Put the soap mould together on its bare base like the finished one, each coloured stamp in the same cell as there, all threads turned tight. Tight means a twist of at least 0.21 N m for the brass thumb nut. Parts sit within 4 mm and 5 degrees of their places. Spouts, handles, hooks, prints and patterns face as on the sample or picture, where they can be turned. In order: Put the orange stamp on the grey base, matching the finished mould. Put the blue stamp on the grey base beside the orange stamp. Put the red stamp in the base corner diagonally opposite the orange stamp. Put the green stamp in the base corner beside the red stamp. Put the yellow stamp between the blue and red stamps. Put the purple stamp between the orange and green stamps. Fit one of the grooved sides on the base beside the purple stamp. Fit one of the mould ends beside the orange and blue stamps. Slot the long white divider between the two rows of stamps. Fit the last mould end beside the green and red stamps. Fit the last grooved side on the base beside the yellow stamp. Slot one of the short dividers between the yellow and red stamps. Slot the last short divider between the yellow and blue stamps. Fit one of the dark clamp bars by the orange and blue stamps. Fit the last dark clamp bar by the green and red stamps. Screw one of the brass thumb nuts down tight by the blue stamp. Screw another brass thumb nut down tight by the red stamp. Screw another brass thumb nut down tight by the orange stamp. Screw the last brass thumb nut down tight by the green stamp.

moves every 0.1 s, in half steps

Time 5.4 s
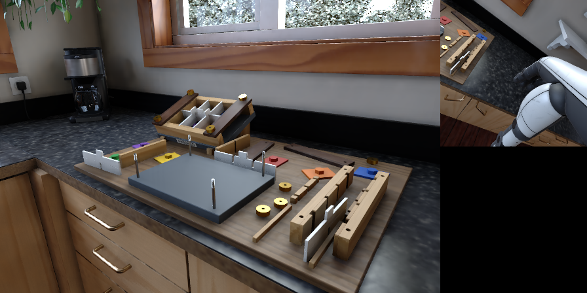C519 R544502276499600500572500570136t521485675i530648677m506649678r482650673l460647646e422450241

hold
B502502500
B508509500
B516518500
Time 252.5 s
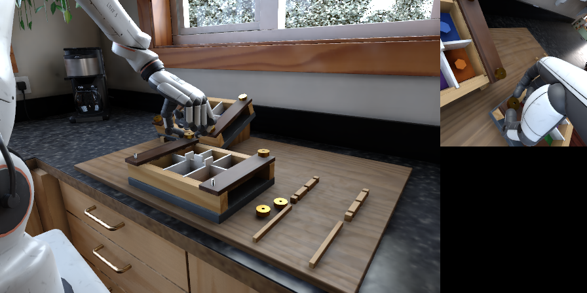C519 R476565448499600498599501486015t524541655i525592657m509561605r486557594l469557583e433457355

R501498497504418500500t500504500i500496500l501499501
R500498496504446500500t500505500i500495500
R500496496502478499500i500495500
R499496498502498499500t500500499i500498499
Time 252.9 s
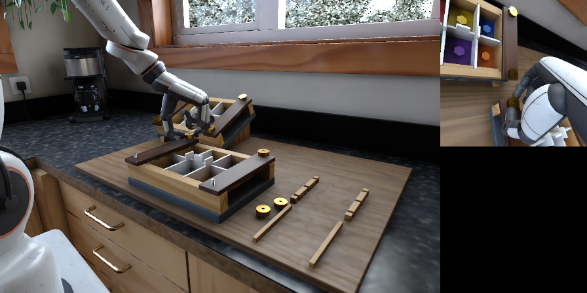C519 R476565448500600499596501528010t525544655i525589658m509561605r486557594l470556584e432453343

R502498499503520501500t501508496i502490495m500501497r499500497l500500498
R501498497503554501500t502517492i504482490m500499495r500500496l500500496
R499498498500582500500t503522489i505478487m500500495r500500496l501500496
R497498499499594498500i504479488m500500495r500500496l501501496
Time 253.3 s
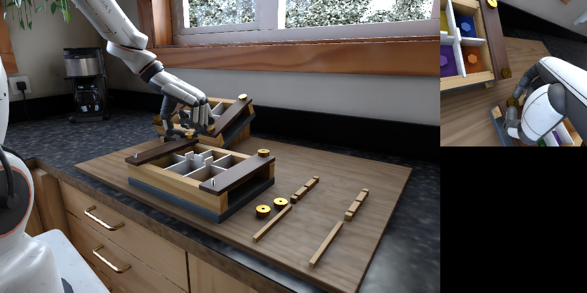C519 R476565448499600500600501492007t524545654i527587656m509561601r486557590l470556581e432456352

R498498501498594501500t503522490i503478488m500500495r500500496l501501497
R499498503498594501500m500500496r500500496l501501497
R501498502498594501500m500500496r500501496l500501497
R502498503498592501500m500500496r500501496l500501497
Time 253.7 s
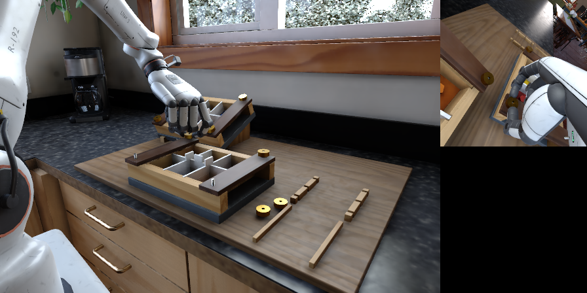C519 R475565448500600500571500429007t522546654i533587657m509561595r486557586l470557577e435466370

R502498503501594502500
R504500502501594502500t507522489i496478487m500501496r499501496l500501497
R506500501501594502500
R506500501499594503500
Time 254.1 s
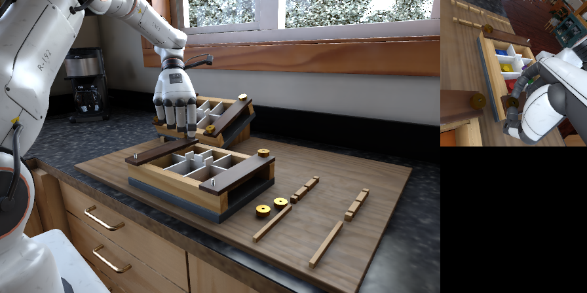C519 R475565449501600499509499400007t525546654i526587657m509562590r486558581l469559573e444478383

R503498501501588502500t503515494i502484492
R503498498501566502500t499503499i503495498m500500501r500500501l500500501
R503498498501542502500t497499500i503500500
R503498498501520502500t498498500i503502500
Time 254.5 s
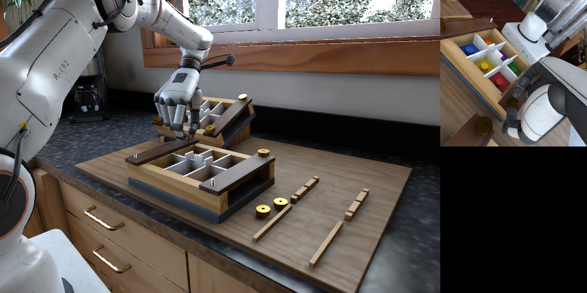C519 R475565449501600499460499408009t524545654i527588657m509562591r486558581l469559573e451483386

Rt499498500i502502500
Rt500498500i501502500
Rt500497500i501503500
R500498496501496502500i500502500
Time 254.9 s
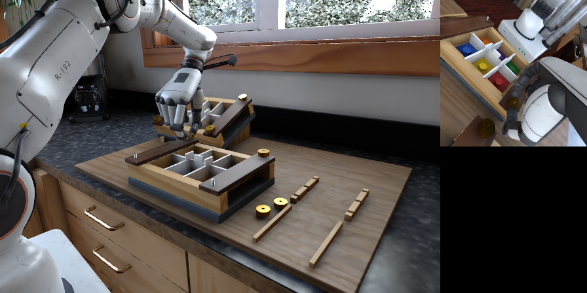C519 R475565449500600499457499410013t523543654i529591657m509563591r486558582l469559574e452483385

R500498496501482502500t500499500i498501499m500499507r500498504l501497504
R500498496500464500500t501500500i497500499m500499510r500499508l501499504
R498498497502438499500i497500499m500499510r500499508l501497505
R500498496502418499500i497500500m500500507l501499506
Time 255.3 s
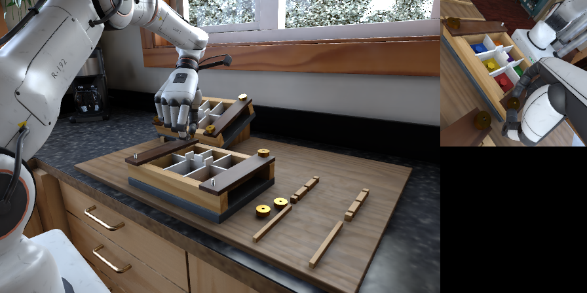C519 R475565449499600500483500402014t524541654i527592656m509561600r486557589l469557578e448481385

R499496494499408498500m500501505r500500503l501499506
R500496493499404498500r500500503l500501504
R501496494499404498500l500500502
R501496494501408497500r500500502l500500501
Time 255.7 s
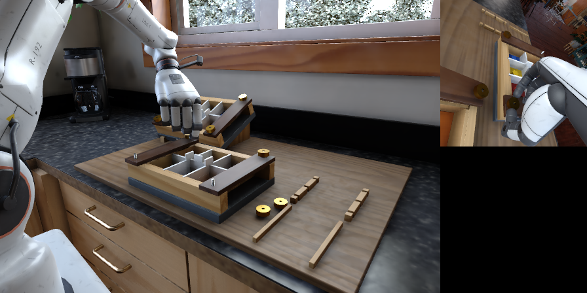C519 R475565448499600499550500414014t524541654i525592657m509562605r486557593l470556584e439471377

R501496497501406497500
R502496496502406499500
R502496496502406499500
R501496494502408499500
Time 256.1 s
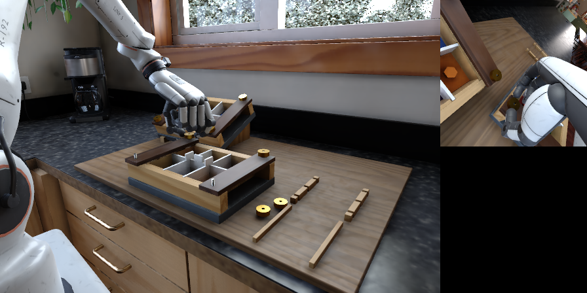C519 R476565448499600499594501467015t524541654i525592657m509562605r486557593l470556584e433459360

R500496496502408499500
R501498497503414498500t500503500i500497500
R501498497504442500500t500505500i500495500
R501496497503474501500
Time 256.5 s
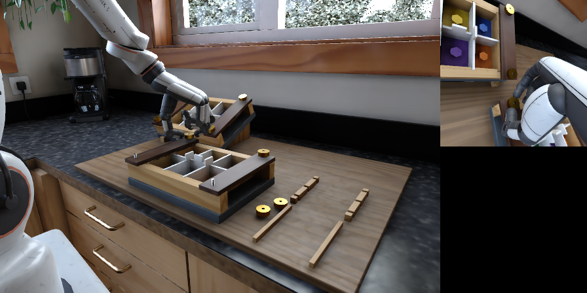C519 R476565448500600499597501525012t524543654i525590657m509562605r486557593l470556584e432453344

R501496497502498499500t500499500i500499499
R501498497502518499500t501508496i502491495m500500498r500501498l501500498
R501498497503550501500t502517492i503483491m500499495r500500496l501500496
R499498498500580500500t503522489i505478488r500500496
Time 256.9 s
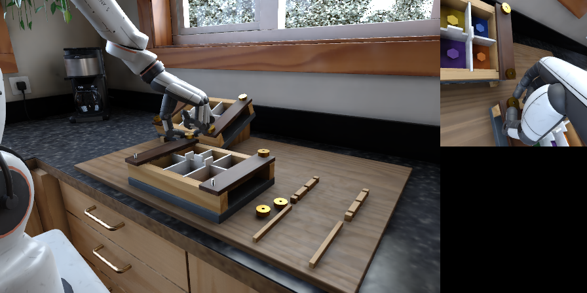C519 R476565448499600500599501511009t524545654i525588656m509562603r486557592l470556583e432454347

R497498499500594500500t503521490i504480489m500500495r500500496l501501496
R498498501500596500500t503523490i504479489m500500495r500500496l501501496
R498498501498594501500r500501496
R500498500498594501500m500500496r500501496l500501497
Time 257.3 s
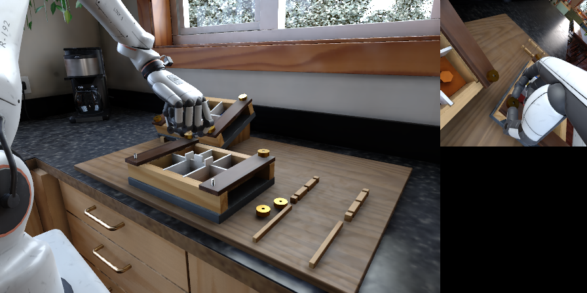C519 R475565448500600500583500444008t522546654i529588656m509562596r486557586l470557578e434463366

R501498502498594501500m500500496r500501496l500501497
R501498502498596501500
R501500502498596501500t507522489m500501496r499501497l500501497
R502500499501594502500
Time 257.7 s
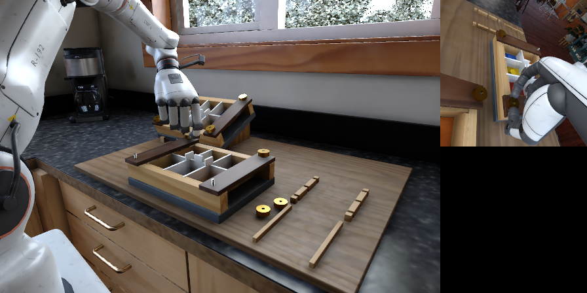C519 R475565449501600499528499404007t521546654i530587656m509562592r486558582l470558574e441475381

R502500499501594502500t509522490i500478488m500501497r499502498
R502498499499588503500t506515493i499483491m500501499r500501499
R502498499499568503500t501505498i499495498m500500501r500500501
R503500498501544502500t499500500i500501500m500499502l500500501
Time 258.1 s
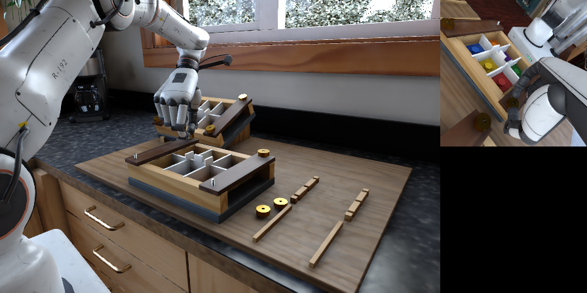C519 R475565449500600499466499406009t522546654i528588656m509563590r486559581l469559573e450483386

R501498497501522502500t499499500i501501500r500499501
R501498497t500498500i501502500
Rt500498500
Ri501502500
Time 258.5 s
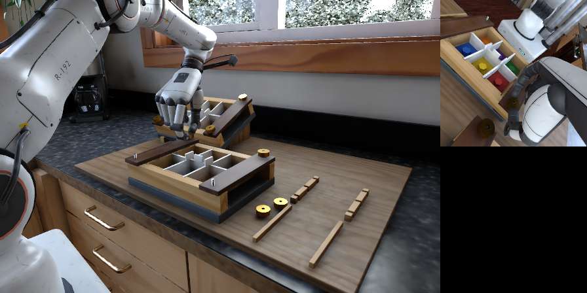C519 R475565449500600499457499410012t520543654i530590657m509562591r486558582l469559574e452483385

R501498497502496499500t500498500
R500498496502484499500t501499500i500501500m500500501
R500498496500464500500t502499500i497500500m500500507r500499503l500499502
R500498496500438500500t503499500i496500499m500500509r500501506l501496505
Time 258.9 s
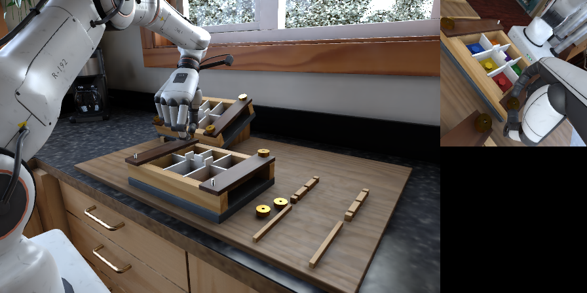C519 R475565449500600500475499403014t522542654i528592657m509562595r486557584l469558575e450482385

R500498496500416500500i496500500m500500509r500501507l501497505
R499496494500406500500m500500507r500500505l501499503
R500496493499406498500t501500500r500500503l501500502
R501496494501408497500i499500500m500500503r500500503l501500502
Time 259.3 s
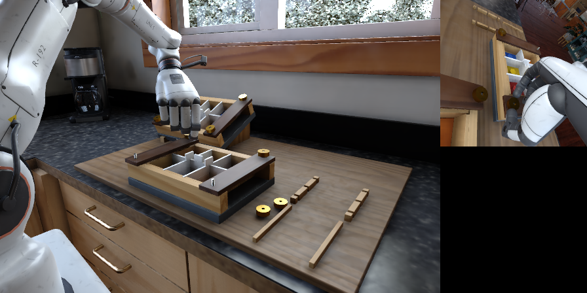C519 R475565448499600499542500409014t524541654i525592657m509562604r486558590l470556580e441474379

R502496496501408497500r500500503l500500502
R501496494501406497500l500500503
R501496494501406497500r500499502
R501496497502406499500l501500503
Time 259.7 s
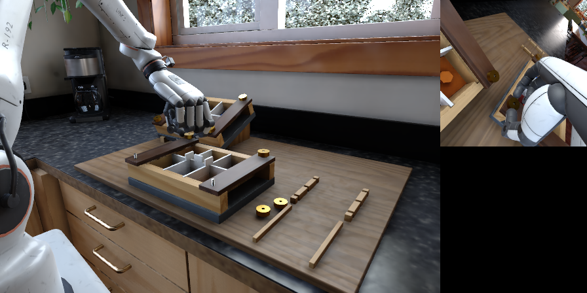C519 R476565448499600499591500458014t524541654i525592657m509562605r486557593l470555583e434462364

R501496497502408499500
R502498496502406499500
R501496494502412499500t500503501i500496500
R500496496504442500500t501505501i501495500
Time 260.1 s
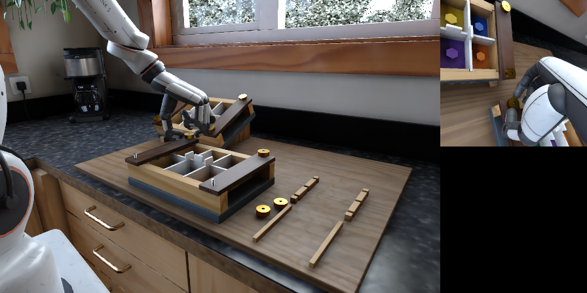C519 R476565448500600498598501522012t524543655i525590657m509562605r486557593l470555585e432454347

R501496497504474500500i501495500
R499498498502498499500t500503500i500499500
R499498498502518499500t501503498i501494497m499500499l500500499
R499500498500550500500t501512494i502486493m500500496r499501496l500500497
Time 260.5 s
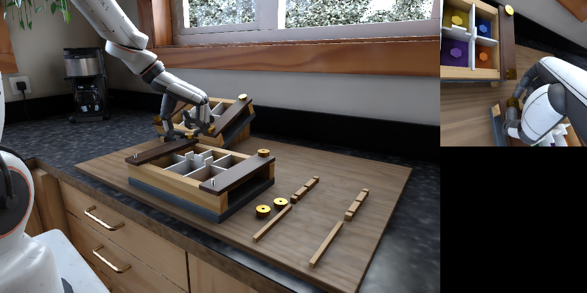C519 R476565448500600500598500518008t524545655i525588657m509562604r486557593l470555584e432453344

R499500498500578500500t502520490i504478488m500500495r500500496l501500496
R498498501500592500500t502521490i504478488m500500495r500500496l501501496
R497498499500594500500t503522490i504477488m500500495r500500496l501501496
R500498500498594501500m500500496r500500496l501501496
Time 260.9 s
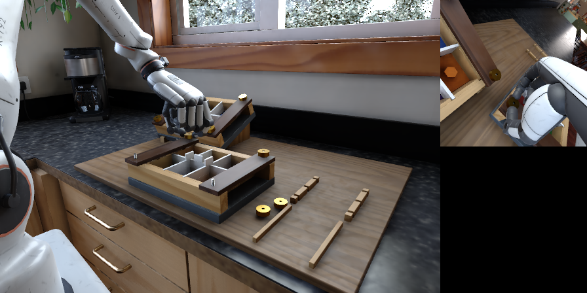C519 R476565448500600500588500452007t524546654i525587657m509562598r486557588l470556579e433460361

R500498500498594501500m500500496r500501496
R500500500498594501500t504522489m500500496r500501496l500501497
R500500500500594500500
R500500500501596502500m500500496r499501496l500501497
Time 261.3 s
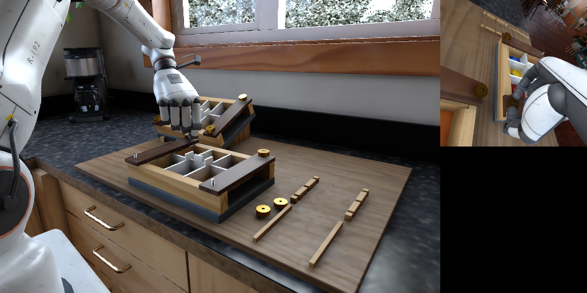C519 R475565448501600500536499407007t524546655i525587657m509562593r486558583l470558575e439472378

R501500502501596502500
R503500501499596503500m500501497r499501497l500501498
R503500501501590502500t502516493i503483492m500501499r500501499
R502500499501566502500t501505498i501495498m500500501r500500501l500500501
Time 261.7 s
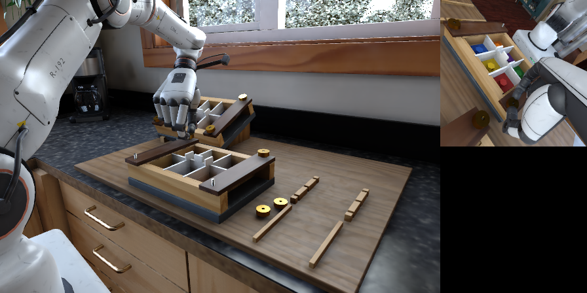C519 R475565449501600499471499404007t524546655i525587657m509563590r486559581l469559573e448482385

R502498499501544502500t500499500i500501500
R502498499501522502500t500498500
Rt500498500i500502500
Rt501497500i500502500
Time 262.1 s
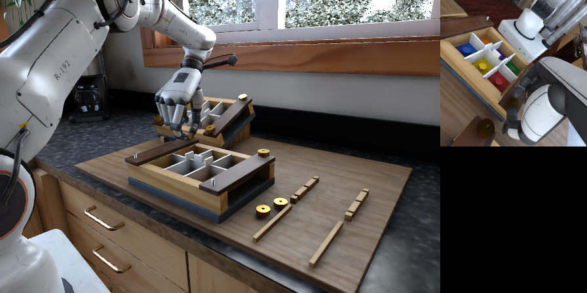C519 R475565449500600499457499410011t524544655i525589657m509562592r486558582l469558574e452483385

Rt500496500i499503500
Rt500497500i499503499
Rt500499500m500500503r500499502l501499501
R500498496500494500500m500499508r500499503l501497504
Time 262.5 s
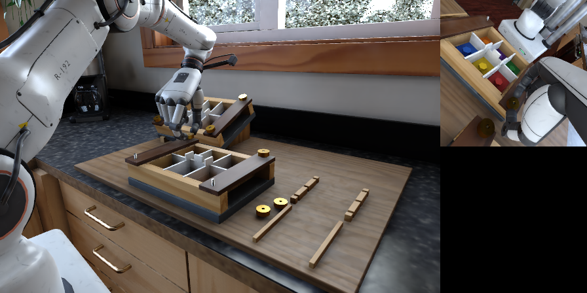C519 R475565449500600499458499409015t524541655i524593657m509562593r486558583l469558575e452483385

R500498496500478500500m500500509r500501506l500499504
R500498496500456500500i500499500m500500509r500501506l500499503
R500498496500430500500m500501506r500500505l500500502
R500498496500414500500r500500503l501500502
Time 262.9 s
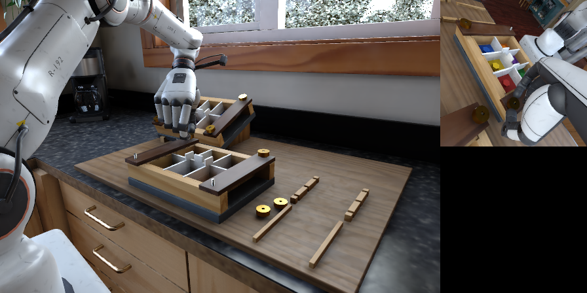C519 R475565449499600500496500400015t524541655i524592657m509562604r486558590l469556579e447481385

R499498494499406498500m500500502r500500503l501500502
R500498493501404497500r500500503l501500502
R501496494501406497500l500500502
R502496496501408497500r500499502l500500503
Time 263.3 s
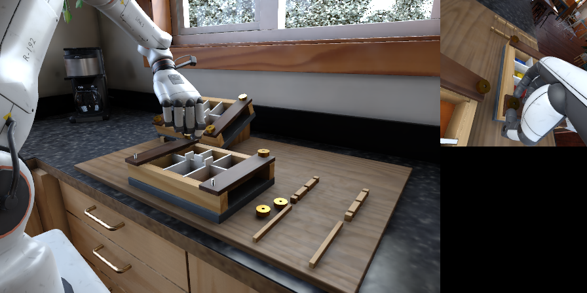C519 R475565448499600500562500422015t524541655i524592657m509561605r486558593l470556582e438470375

R502496496499406498500
R501496494502406499500
R501496494502408499500
R501496497502408499500
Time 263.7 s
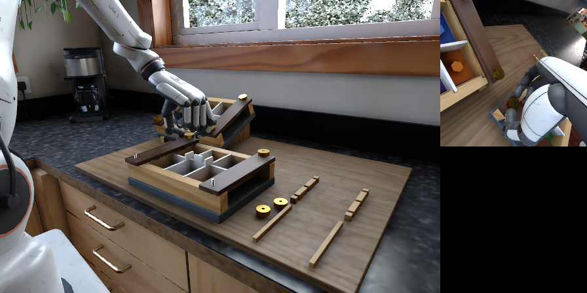C519 R476565448499600499598501480015t524541655i524592657m509561605r486557594l470556584e433459359

R501496497502406499500l501499501
R501496497502422499500t500505500i501495500
R500496496504454500500
R501498497i501495500
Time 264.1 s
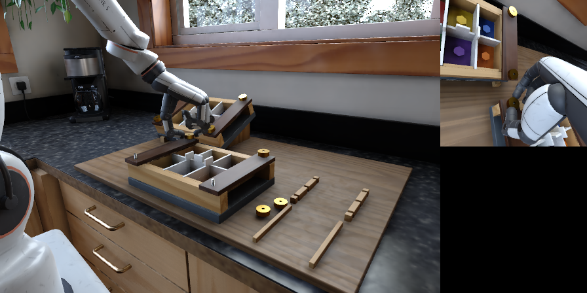C519 R476565448500600499596501527010t524545655i525589657m509561605r486557594l470555585e432453344

R501498497503502501500t500500499i500497499
R501498497500526500500t501509495i502489494m500500497r500500497l500501497
R501500497500560500500t502518491i503481489m500499495r500500496l501500496
R499500498500586500500t502521490i504478488r500500496
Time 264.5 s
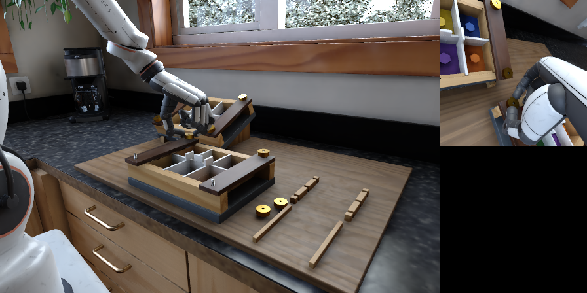C519 R476565448499600500600501497007t525546653i525587656m509561601r486557591l470555582e432454348

R497498499499592498500t502520491i504479489m500500495r500500496l501501496
R497498499499594498500t502522491i504478489m500500495r500500496l501501496
R498500501500596500500r500500496
R500500500499596503500i505478488m500500496r499501496l500501497
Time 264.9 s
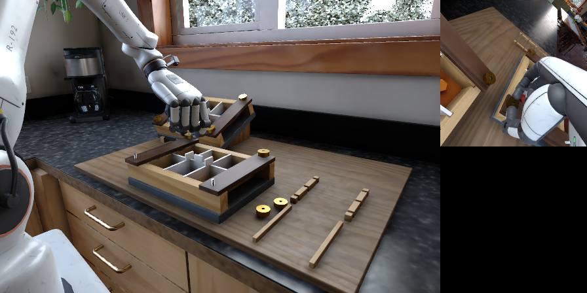C519 R475565448500600500574500433006t525546654i525587657m509561596r487557586l471556578e434463367

R500500500499594503500t502521490m500500496r499501496l500500497
R501500502498594501500i504477487m500500496r499501496l500501497
R504502502500594500500m500501497r500501496l500501497
R504502502501594502500
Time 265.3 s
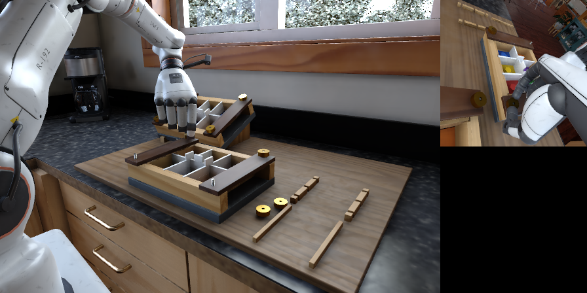C519 R475564449501600500514500401007t524546654i525587657m509561591r486558582l470558574e442476381

R500500500501594502500t504521490m500502498r500502498l500501498
R502500499499584503500t502512495i503487494m500500499r500501500l500501500
R502500499499560503500t500501500i500499500m500499501r500499501l500500501
R502500499501536502500t500499500i500501500
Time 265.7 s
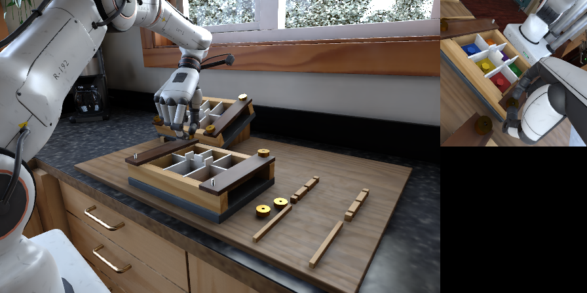C519 R475564449501600499461499408008t524546654i525588658m509562591r486558581l469559574e450483386

R501500497501518502500t499498500i499502500
Rt500498500i500502500
R501500497501500502500t500497500i500502500
Rt500496500i499503499
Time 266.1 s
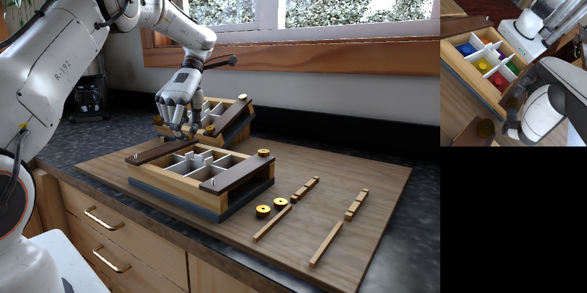C519 R475565449500600499457499410012t524543654i525591658m509561592r486557582l469558574e452483385

R501498497500492500500
R500498496500478500500t500499500m500500505r500500504l501498503
R500498496502456499500m500500509r500499506l501497504
R500498496502430499500m500500509l501497505
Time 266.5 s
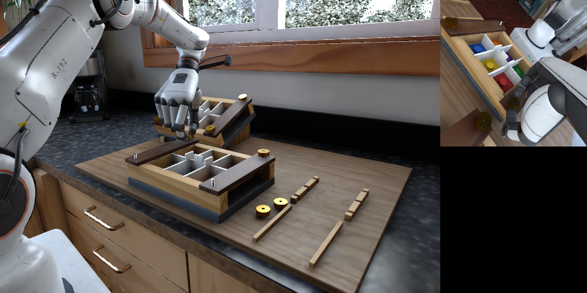C519 R475565449500600500480500402014t524541654i524592657m509561598r486557586l470556577e449482385

R500496496500412500500m500501508r499501506l501499506
R499498494499406498500r499501505l500500505
R501496494499406498500i500499500m499501504r500501505l500501504
R501496494501406497500r500500503l500500502
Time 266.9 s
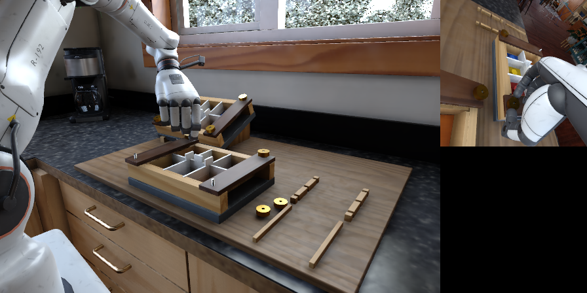C519 R475565449499600499547500412015t524541654i524592657m509562605r486557592l469555583e440473379

R501496494501404497500l501500502
R501496494501406497500
R502496496502406499500
R502496496502408499500
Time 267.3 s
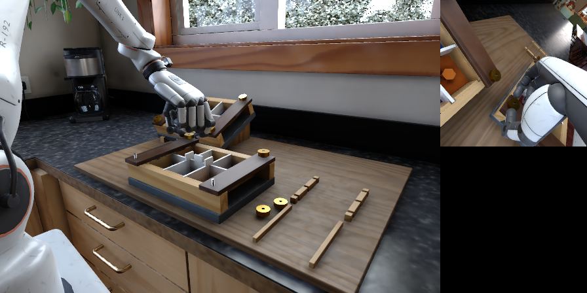C519 R476565448499600499593501463015t524541654i524592657m508562605r486557594l470555585e434461363

R501496497502408499500
R501496497502406499500
R500496496502420499500t501504501i501495500
R500496496503452498500
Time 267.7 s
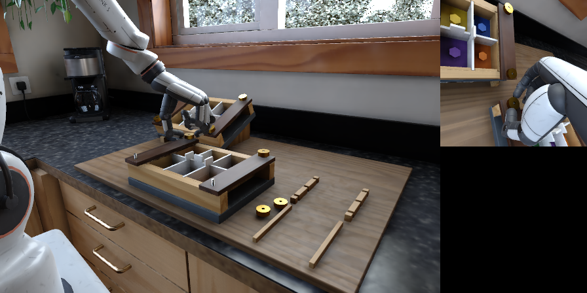C519 R476565448500600498597501524012t524543655i525590657m508562605r486557594l470555585e432453346

Ri500494500
R501498497503502501500t500501499i500497498
R501498497501526502500t501509495i502488494m500500497r500500497l500501497
R501498497500560500500t502518491i504481489m500500495r500500496l501500496
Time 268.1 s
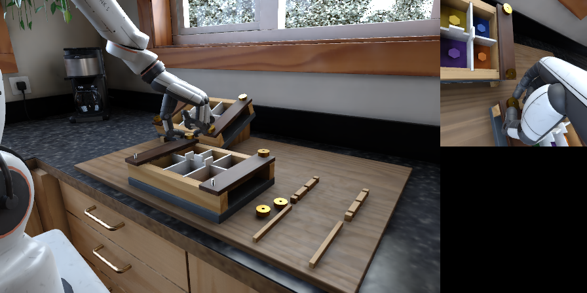C519 R476565448499600500599501514008t525545654i525588656m508562603r486557592l470556583e432453345

R497498499500586500500t502522490i504478488r500500496l501501496
R497498499500594500500m501500495r500500496l501501496
R498498501500594500500t502522490i504478488m500500496r500500496l501501496
R498498501498592501500m500500496r500501496
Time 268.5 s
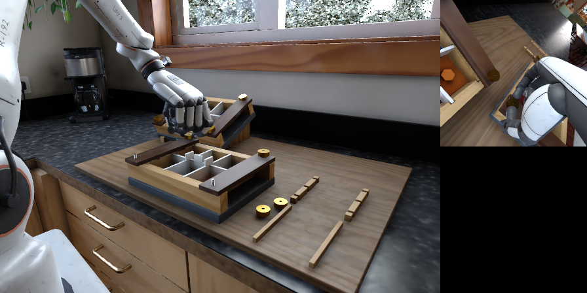C519 R475565448500600500585500447007t525546654i525587656m509562597r486557587l470557578e433461362

R500498500498594501500m500500496r500501496l500501497
R500498500498594501500m500500496r500501496l500501497
R500498500498594501500m500500496r500501496l500501497
R501498502500596500500m500500496r499501496l500501497
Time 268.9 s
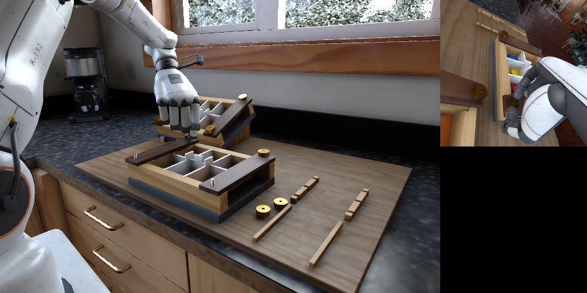C519 R475565449500600499531499405007t525546654i525587657m509562592r486558582l470558574e439473378

R503498501501596502500
R503500501501592502500m500502498r499502498l500501498
R503498501501584502500t501512495i503487494m500501500r500501500l500501500
R502498499501562502500t500501500i500498500m500500501r500500501l500500501
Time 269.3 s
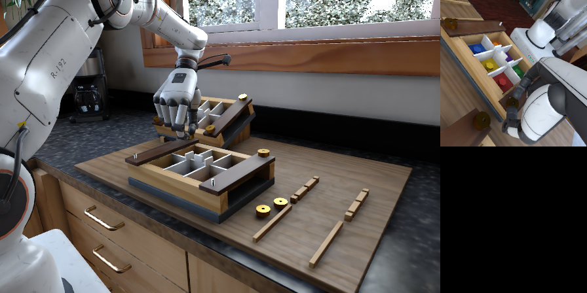C519 R475565449500600499468499405008t525546654i525587657m509563590r486560580l469559573e449482385

R503498498501538502500t500499500i500501500
Rt500498500i499502500m500499501r500499501l501499501
R501500497501504502500t500498499i500502499
Rt501498500i500502500
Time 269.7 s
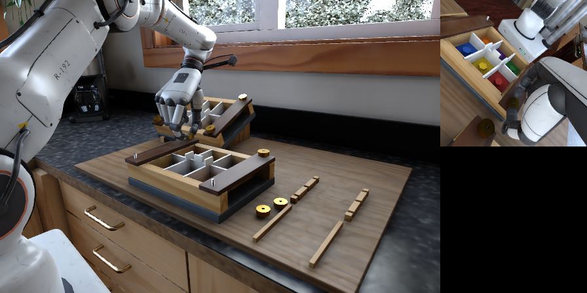C519 R475565449500600499457499410011t525543654i525590657m509562591r486558582l469558574e452483385

R501498497t501497500i500502500
R501498497500492500500t500498500
R500498496500478500500t500499500m500500504r500499503l500499502
R498498497500458500500t499500500m500500509r500500505
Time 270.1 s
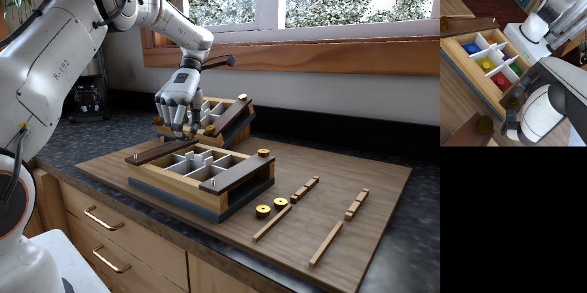C519 R475565449499600499468499405014t525541654i524592657m509562594r486558583l469558575e451483385

R500498496500430500500m500500509r500499505l501498507
R499498494500414500500m500500508
R499496494499406498500m500500505r500500503
R501496494501406497500r500500503l500500502
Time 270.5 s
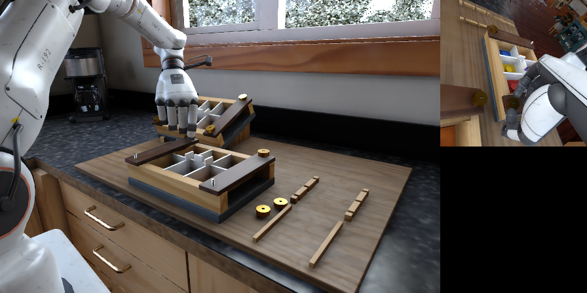C519 R475565449499600499531500405014t524541654i525592657m509562603r486557588l470556581e442476381

R501496494501408497500m500500502r500500503l500500503
R501496494501406497500r500500503
R501496494501406497500m500500501r500500503l501500502
R502496496502404499500r500500503l501500502
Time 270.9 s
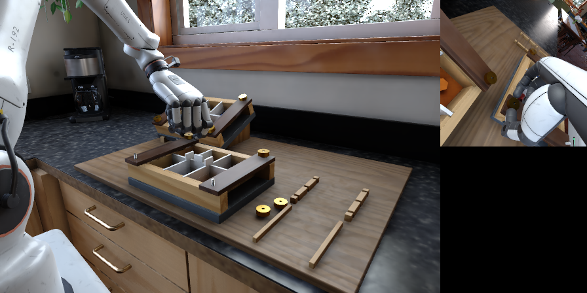C519 R476565448499600499586500448014t524541654i525592657m509561605r486557592l470556584e435464368

R502496496502406499500
R500496496502408499500
R500496496502408499500
R501496497502422499500t500505500i500494499
